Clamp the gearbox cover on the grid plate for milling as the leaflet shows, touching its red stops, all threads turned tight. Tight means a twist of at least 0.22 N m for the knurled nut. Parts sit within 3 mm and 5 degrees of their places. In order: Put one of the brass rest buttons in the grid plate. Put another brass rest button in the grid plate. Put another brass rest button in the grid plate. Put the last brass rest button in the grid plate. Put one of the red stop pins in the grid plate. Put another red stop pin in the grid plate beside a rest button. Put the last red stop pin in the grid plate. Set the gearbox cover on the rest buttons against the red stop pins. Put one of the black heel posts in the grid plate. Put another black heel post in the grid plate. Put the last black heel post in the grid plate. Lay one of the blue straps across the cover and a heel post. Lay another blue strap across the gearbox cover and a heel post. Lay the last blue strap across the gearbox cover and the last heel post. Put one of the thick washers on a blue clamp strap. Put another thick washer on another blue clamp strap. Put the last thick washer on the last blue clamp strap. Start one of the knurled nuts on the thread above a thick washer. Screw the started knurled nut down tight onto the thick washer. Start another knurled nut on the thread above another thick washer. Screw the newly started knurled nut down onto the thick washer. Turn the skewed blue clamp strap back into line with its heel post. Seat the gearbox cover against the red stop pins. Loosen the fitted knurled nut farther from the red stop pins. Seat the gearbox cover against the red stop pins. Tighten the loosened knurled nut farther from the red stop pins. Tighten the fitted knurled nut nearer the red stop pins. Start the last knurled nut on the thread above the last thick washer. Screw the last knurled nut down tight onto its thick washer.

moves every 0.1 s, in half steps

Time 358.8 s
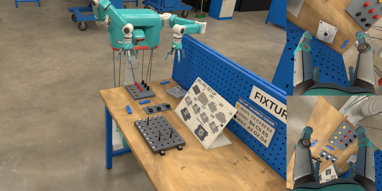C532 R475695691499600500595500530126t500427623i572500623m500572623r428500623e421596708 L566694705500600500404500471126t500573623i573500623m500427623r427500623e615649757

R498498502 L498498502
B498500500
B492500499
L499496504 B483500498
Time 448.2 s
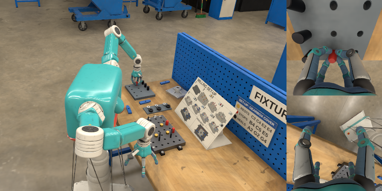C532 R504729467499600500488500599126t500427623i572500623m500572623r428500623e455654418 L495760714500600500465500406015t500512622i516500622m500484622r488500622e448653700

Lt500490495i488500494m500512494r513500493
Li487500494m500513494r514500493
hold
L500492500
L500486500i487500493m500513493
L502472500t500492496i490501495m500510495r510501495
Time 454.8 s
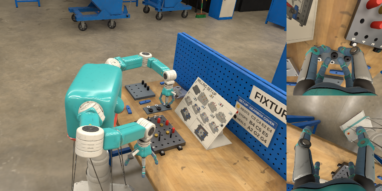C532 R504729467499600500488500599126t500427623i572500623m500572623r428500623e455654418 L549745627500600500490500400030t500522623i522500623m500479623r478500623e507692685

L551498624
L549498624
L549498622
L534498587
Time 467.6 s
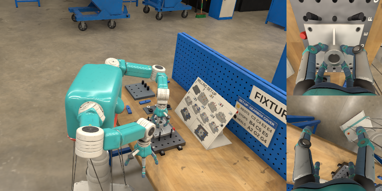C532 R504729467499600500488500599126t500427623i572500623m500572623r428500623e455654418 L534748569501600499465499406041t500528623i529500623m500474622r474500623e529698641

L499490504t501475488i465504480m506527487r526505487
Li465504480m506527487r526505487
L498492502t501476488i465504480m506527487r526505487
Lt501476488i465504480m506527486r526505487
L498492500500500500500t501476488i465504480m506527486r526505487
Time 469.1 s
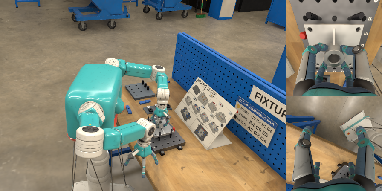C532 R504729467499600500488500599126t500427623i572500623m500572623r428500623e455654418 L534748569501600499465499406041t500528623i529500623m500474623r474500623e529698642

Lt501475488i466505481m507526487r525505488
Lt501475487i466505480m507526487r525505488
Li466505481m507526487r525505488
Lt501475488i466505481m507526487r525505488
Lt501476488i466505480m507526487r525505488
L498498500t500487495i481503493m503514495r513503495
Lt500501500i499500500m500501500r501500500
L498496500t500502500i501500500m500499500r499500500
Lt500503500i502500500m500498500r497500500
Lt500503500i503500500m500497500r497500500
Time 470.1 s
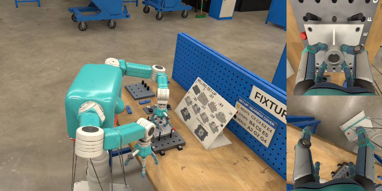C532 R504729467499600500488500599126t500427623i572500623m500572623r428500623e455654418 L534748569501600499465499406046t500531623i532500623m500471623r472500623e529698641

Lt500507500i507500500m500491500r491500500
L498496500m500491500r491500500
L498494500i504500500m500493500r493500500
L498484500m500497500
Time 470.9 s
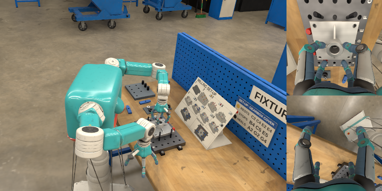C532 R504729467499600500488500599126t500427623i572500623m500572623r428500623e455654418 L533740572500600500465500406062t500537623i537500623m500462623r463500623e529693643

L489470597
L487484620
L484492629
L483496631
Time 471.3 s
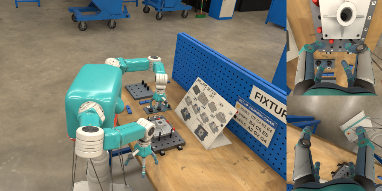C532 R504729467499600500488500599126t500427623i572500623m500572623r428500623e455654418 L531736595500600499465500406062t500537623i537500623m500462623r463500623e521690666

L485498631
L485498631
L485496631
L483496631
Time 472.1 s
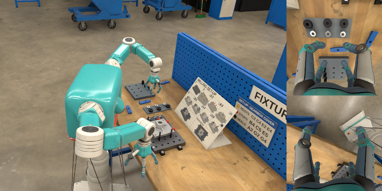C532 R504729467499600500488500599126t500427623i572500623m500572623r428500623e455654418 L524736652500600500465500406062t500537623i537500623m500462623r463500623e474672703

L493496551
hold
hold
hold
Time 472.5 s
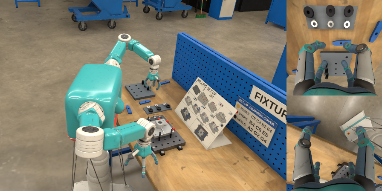C532 R504729467499600500488500599126t500427623i572500623m500572623r428500623e455654418 L523735658500600500465500406062t500537623i537500623m500462623r463500623e469669704

hold
hold
L500498498
hold
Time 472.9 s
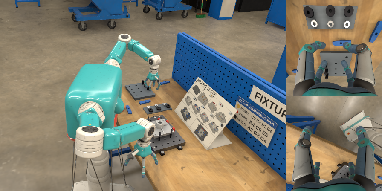C532 R504729467499600500488500599126t500427623i572500623m500572623r428500623e455654418 L523735658500600500465500406062t500537623i537500623m500462623r463500623e469669704

L500498500
hold
hold
L492502555t500496500i495500500m500504500r504500500
L486506610t500490500m500510500r510500500
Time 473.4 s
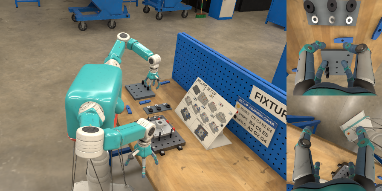C532 R505729467499600500488500599126t500427623i572500623m500572623r428500623e455654418 L523736666500600500465500406059t500536623i536500623m500464623r464500623e466667704

L481514632i494500500m500510500r507500500
L484524627t500495500i494500500m500505500
L487540614t500497500i494500500m500504500r504500500
L489552597t500497499i495500499m500504499r505500499
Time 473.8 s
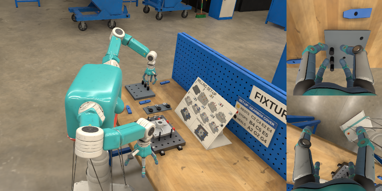C532 R504729467499600500488500599126t500427623i572500623m500572623r428500623e455654418 L519743691500600500465500406043t500528623i529500623m500472623r471500623e456658702

L490552564t500493498i491500497m500510497r510500497
L495542532t500499500i497500499m500502500r502500500
L498522511502502500500t500502501i501500501m500498501r499500501
hold
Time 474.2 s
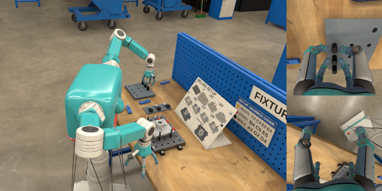C532 R504729467499600500488500599126t500427623i572500623m500572623r428500623e455654418 L519751698500600500464500407038t500526623i526500623m500475623r475500623e457661703

hold
Li501500500
L500500500t500496500i495500500m500504500r504500500
L500508498t500495500i494500500m500505500r505500500
L497520497t500495500m500505500
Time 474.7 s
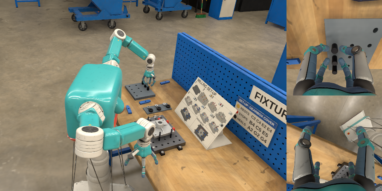C532 R504729467499600500488500599126t500427623i572500623m500572623r428500623e455654418 L519752698500600500465500407036t500525623i524500623m500475623r476500623e457661703

L497530497t500498499i496500499m500504499r504500499
L498536498t500492497i488500495m500512495r512500495
L500530500t500498500i496500499m500504499r503500499
L500520500t500494498i491500497m500508497r508500497
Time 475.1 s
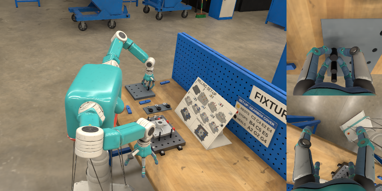C532 R504729467499600500488500599126t500427623i572500623m500572623r428500623e455654418 L519759697500600500465500407021t500518621i516500621m500484621r484500621e459665704

L498508500t500493497i489500495m500510496r510500496
L498502498t500502501i505500502m500496502r496500502
Lm500493503r493500503
Lt500506503i508500503m500492503r492500503
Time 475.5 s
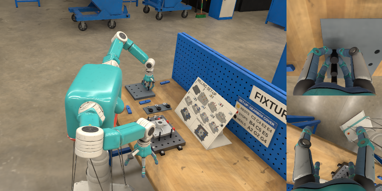C532 R504729467499600500488500599126t500427623i572500623m500572623r428500623e455654418 L519760697500600501465500406020t500517621i516500621m500484621r484500621e460666704

Lt500499502i500500502m500500502r500500502
Lt500496500i496500500m500504500r504500500
Lt500494500i494500500r506500500
Lt500494499i493500499m500506499r506500499
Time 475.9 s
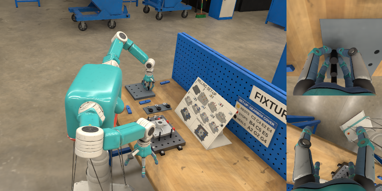C532 R504729467499600500488500599126t500427623i572500623m500572623r428500623e455654418 L518760697500600500465500407023t500518624i518500624m500482624r481500624e460666704

Lt500495500i494500500m500505500r506500500
Lt500498500i499500500m500501500r506500500
Lt500497498i495500497m500504498r504500498
Lt500493496i489500494m500510494r510500494
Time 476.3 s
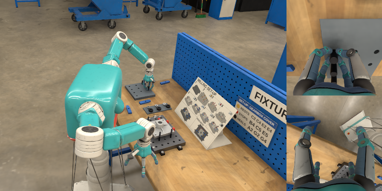C532 R504729467499600500488500599126t500427623i572500623m500572623r428500623e455654418 L518760697500600500465500407017t500514624i516500624m500484623r485500624e460665704

Lt500491495i486500493m500513493r512500493
Lm500512494
Lr511500494
hold
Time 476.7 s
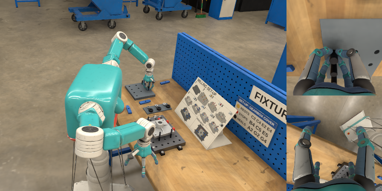C532 R504729467499600500488500599126t500427623i572500623m500572623r428500623e455654418 L518760697500600500465500407015t500514623i515500623m500485623r486500623e460666704

hold
L500490500
L500480500
L500466500
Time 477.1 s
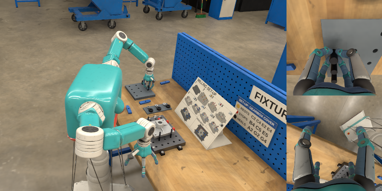C532 R504729467499600500488500599126t500427623i572500623m500572623r428500623e455654418 L519758697500600500464500407015t500514623i515500623m500485623r486500623e459665704

L501452494
L502432471
L506420445t500491495i485500492m500514493r513500493
L509424416t500490495i483500491m500515492r514500492
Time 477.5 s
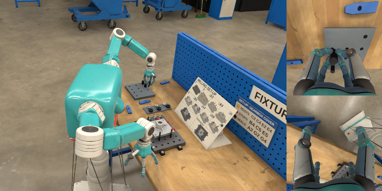C532 R504729467499600500488500599126t500427623i572500623m500572623r428500623e455654418 L520744689500600501465501406015t500513623i515500623m500485623r486500623e456659702

L511434397m500516492r515500492
L512448384t500490495
L513460380
L513470376498498500500e573548504
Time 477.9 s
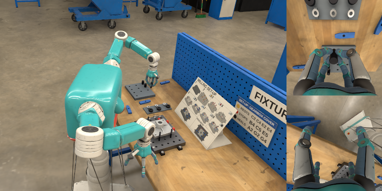C532 R504729467499600500488500599126t500427623i572500623m500572623r428500623e455654418 L522734664500600501465501406015t500513623i514500623m500485623r486500623e462664703

L513476376
L514482374
L512490372
L514494372
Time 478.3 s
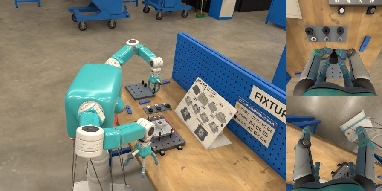C532 R504729467499600500488500599126t500427623i572500623m500572623r428500623e455654418 L526731637500600501465501406015t500513623i514500623m500485623r486500623e485676700

L512496372e621546429
L512498374
L512498372
L512498374
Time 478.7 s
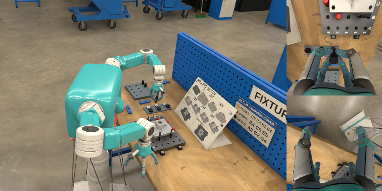C532 R504729467499600500488500599126t500427623i572500623m500572623r428500623e455654418 L529731609500600501465501406015t500513623i514500623m500485623r486500623e510685682

L512496372m501516491
L512496372
L510498373
L510498375
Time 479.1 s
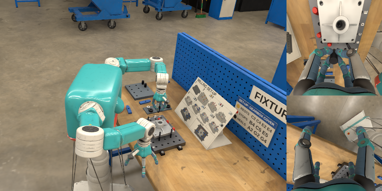C532 R504729467499600500488500599126t500427623i572500623m500572623r428500623e455654418 L532731582500600501465501406015t500513623i514500623m500485623r486500623e526688656

L512498374
L512500374
L513504376
L510522381
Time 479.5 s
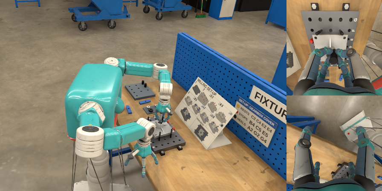C532 R504729467499600500488500599126t500427623i572500623m500572623r428500623e455654418 L535733555500600501465501406015t500513623i514500623m500485623r486500623e531688629

L510544391
L509566414i483499491m501516492r515499492
L507578439i483499491m501516492r515499492
L503568467i483499491m501516492r515499492
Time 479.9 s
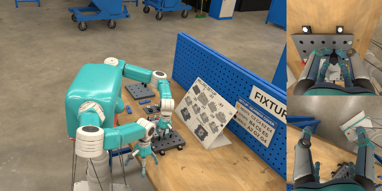C532 R504729467499600500488500599126t500427623i572500623m500572623r428500623e455654418 L537747538500600501465501406015t500513623i514500623m500485623r486500623e528693610

L501548487i483499490m501516491r515499492
L500524498i483499490m501516491r515499492
Li483499490m501516491r515499492
Li483499491m501516491r515499492
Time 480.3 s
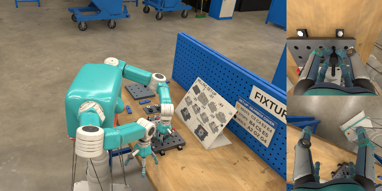C532 R504729467499600500488500599126t500427623i572500623m500572623r428500623e455654418 L537752537500600500465500406015t500513623i514500623m500485623r486500623e527697608

Li483499491m502516491r515499492
Li483499491m502516491r515499492
Li483499491m502516491r515499492
L500500500i483499491m502516491r515499492
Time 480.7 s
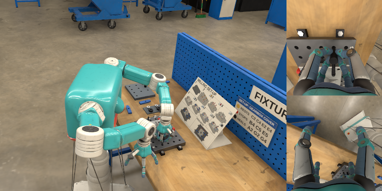C532 R504729467499600500488500599126t500427623i572500623m500572623r428500623e455654418 L537752537500600500465500406015t500513623i514500623m500485623r486500623e527697608

L502506500i483499491m502516491r515499492
L502510500i483499491m502516491r515499492
L500510500i483499491m502516491r515499492
L498510500i483499491m502516491r515499492
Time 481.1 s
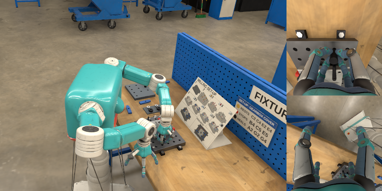C532 R504729467499600500488500599126t500427623i572500623m500572623r428500623e455654418 L538755537500600500465500406015t500513623i514500623m500485622r486500623e527698608

L498514500i483499491m502516491r515499492
L498516500i483499491m502516491r515499492
L498514500i483499491m502516491r515499492
L498510500i483499491m502516491r515499492
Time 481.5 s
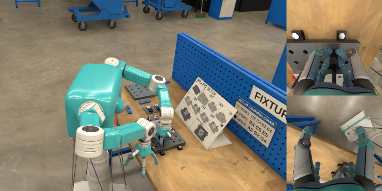C532 R504729467499600500488500599126t500427623i572500623m500572623r428500623e455654418 L537759537500600500465500406015t500513623i514500623m500485622r486500623e527700608

Li483499491m502516491r515499492
Li483499491m502516492r515499492
Li483499491m502516492r515499492
Li483499491m502516492r515499492
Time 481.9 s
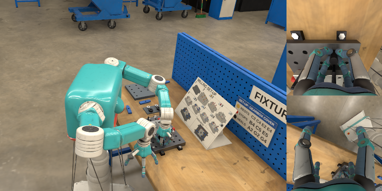C532 R504729467499600500488500599126t500427623i572500623m500572623r428500623e455654418 L537759537500600500465500406015t500513623i514500623m500485622r486500623e527700608

Lt500495498i491499496m501508497r508499497
L500498500t500501500i499500500m500501500r501500500
Lt500502500i501500500m500499500r499500500
Lt500503500i503500500m500497500r497500500
